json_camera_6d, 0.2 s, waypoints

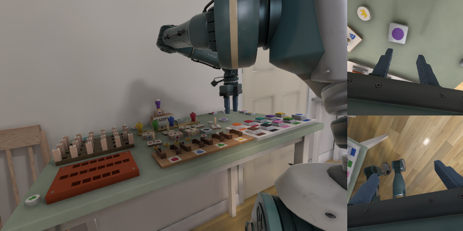R 712 -196 492, 10 98 20, 93 -2 -37, 110. L 276 -26 774, 10 97 20, 81 -19 55, 48. Base. Camera 211, -10 -98 -20
{"right": {"position": [0.712, -0.196, 0.492], "rotation": [0.359, -0.220, 0.907, 0.928, -0.015, -0.371], "gripper": 0.110}, "left": {"position": [0.276, -0.026, 0.774], "rotation": [-0.579, -0.108, 0.808, 0.809, -0.195, 0.554], "gripper": 0.048}, "base": [0.000, 0.000, 0.000]}

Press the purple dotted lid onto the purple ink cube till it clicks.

{"right": {"position": [0.712, -0.196, 0.492], "rotation": [0.359, -0.220, 0.907, 0.928, -0.016, -0.372], "gripper": 0.110}, "left": {"position": [0.249, -0.020, 0.787], "rotation": [-0.592, -0.106, 0.799, 0.800, -0.196, 0.567], "gripper": 0.048}, "base": [0.000, 0.000, 0.000]}
